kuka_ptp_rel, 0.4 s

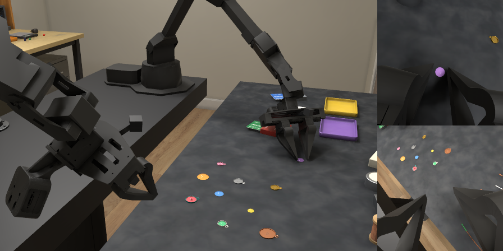R joints 20 -13 135 38 35 116, 355 -287 142, 31 49 -82, 84 -55 0, 45. L joints 27 38 90 47 25 112, 540 149 12, 32 -52 -79, -85 -53 0, 24. Camera 577 -705 430, -31 87 -39, 94 34 -1

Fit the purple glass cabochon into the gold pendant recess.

L: PTP_REL {A1 -0.04, A2 0.06, A3 0.00, A4 0.23, A5 -0.15, A6 -0.50}
L: GRIP(18.6)
